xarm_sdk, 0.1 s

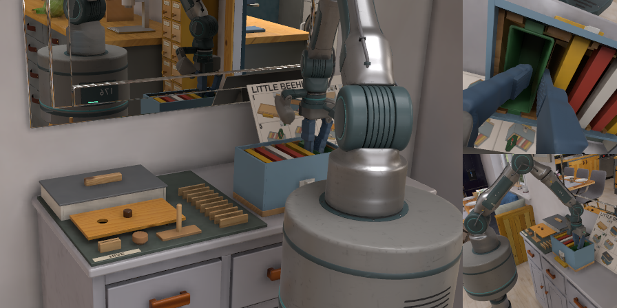R 526 -242 124, -1 1 -100, 0 100 1, 14. Base. Camera -911 869 748, 81 -48 -33, -50 -86 3
arm.set_servo_cartesian([526.3, -241.8, 123.8, 179.6, -0.5, -180.0])
arm.set_gripper_position(132)
base.move(0.0, 0.0, 0.0)

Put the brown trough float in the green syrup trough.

arm.set_servo_cartesian([527.0, -242.2, 141.1, 179.6, -0.5, -179.9])
base.move(0.1, 0.2, 0.0)
